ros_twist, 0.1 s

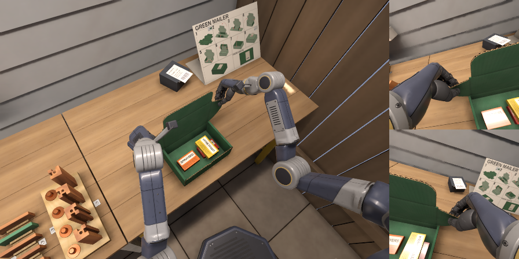R 671 -60 196, -2 38 -92, 100 6 0, 2, tips 15 36 125, 21 53 126, 4 54 125, -13 54 122, -28 53 110. L 598 243 196, 15 -35 -93, -92 -39 0, 1, tips 15 -37 125, 21 -51 126, 4 -54 126, -12 -57 121, -28 -53 109. Base. Camera 228 298 896, 44 -26 -86, -40 -91 7

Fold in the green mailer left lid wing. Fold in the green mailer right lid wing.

right_twist: {linear: {x: -0.035, y: -0.004, z: 0.001}, angular: {x: 0.15, y: -0.10, z: -0.54}}
right_gripper: {position: 0.000}
right_thumb: {thumb_x: 0.010, thumb_y: 0.044, thumb_z: -0.017}
right_index: {index_x: 0.000, index_y: 0.012, index_z: -0.008}
right_middle: {middle_x: 0.000, middle_y: 0.035, middle_z: -0.010}
right_ring: {ring_x: -0.002, ring_y: -0.020, ring_z: -0.005}
right_little: {little_x: 0.000, little_y: -0.018, little_z: 0.000}
left_twist: {linear: {x: -0.033, y: -0.018, z: 0.002}, angular: {x: -0.02, y: -0.19, z: 0.51}}
left_gripper: {position: 0.000}
left_thumb: {thumb_x: 0.007, thumb_y: -0.065, thumb_z: -0.032}
left_index: {index_x: 0.001, index_y: 0.030, index_z: -0.013}
left_middle: {middle_x: -0.001, middle_y: 0.022, middle_z: -0.017}
left_ring: {ring_x: 0.000, ring_y: 0.000, ring_z: 0.000}
left_little: {little_x: 0.000, little_y: 0.000, little_z: 0.000}
cmd_vel: {linear: {x: 0.000, y: 0.000}, angular: {z: 0.00}}
